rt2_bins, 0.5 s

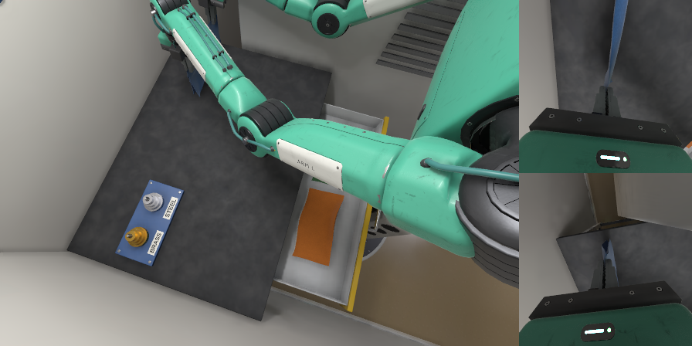R 762 -201 965, 8 1 -100, -98 -16 -8, 2. L 726 0 965, 7 1 -100, -99 -15 -7, 3. Base. Camera 284 385 1606, 13 -27 -96, -89 -46 0

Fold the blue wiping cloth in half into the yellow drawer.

0 128 128 130 128 128 128 248 129 128 129 128 128 128 248 128 128 128
